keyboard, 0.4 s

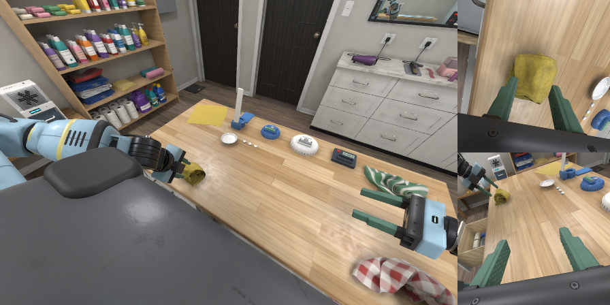R 330 375 179, -70 34 63, 68 2 74, 68. L -165 476 360, 21 88 43, 39 -48 78, 43. Base. Head 32 47. Camera 1392, 0 73 68, 100 0 0

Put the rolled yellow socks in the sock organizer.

L> d4 r23 w8 k13 e2 j7 z29
